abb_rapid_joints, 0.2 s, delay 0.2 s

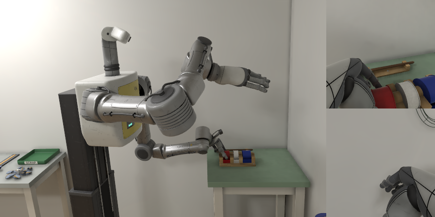R joints 81 53 -44 122 -135 81 -44, 612 -5 544, 46 76 -47, 86 -51 1, 104, tips 9 -10 133, 25 112 135, 7 113 135, -11 113 131. L joints -8 12 -4 112 -33 -83 113, 477 461 50, 54 8 -83, 15 -99 0, 34, tips 13 -15 134, 17 -83 135, 7 -48 68, -11 -47 60. Torso joints 832. Base. Camera 606 -1111 732, -28 93 -24, 96 27 -8
T_ROB_R: MoveAbsJ [81.4,52.7,-44.1,122.0,-135.2,81.3,-44.5], vmax, fine, tool0;
T_ROB_R: g_MoveTo 103.7;
T_ROB_R: Set_thumb [8.8,-10.0,133.1];
T_ROB_R: Set_index [24.9,112.2,134.9];
T_ROB_R: Set_middle [6.5,112.7,135.3];
T_ROB_R: Set_ring [-11.4,113.1,131.4];
T_ROB_L: MoveAbsJ [-8.1,11.7,-4.0,112.2,-32.6,-83.2,113.4], vmax, fine, tool0;
T_ROB_L: g_MoveTo 34.0;
T_ROB_L: Set_thumb [12.8,-15.4,133.9];
T_ROB_L: Set_index [16.7,-82.9,135.3];
T_ROB_L: Set_middle [6.9,-48.4,68.1];
T_ROB_L: Set_ring [-10.8,-46.8,60.2];
Set_torso [831.7];
Set_base [0.0,0.0,0.0];

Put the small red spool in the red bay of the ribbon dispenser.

T_ROB_L: MoveAbsJ [-8.3,11.6,-4.0,112.3,-32.6,-83.2,113.4], vmax, fine, tool0;
T_ROB_L: g_MoveTo 34.9;
T_ROB_L: Set_thumb [12.8,-14.5,133.9];
T_ROB_L: Set_index [16.7,-84.3,135.4];
T_ROB_L: Set_middle [6.9,-48.4,68.0];
Set_base [-0.2,0.2,0.0];
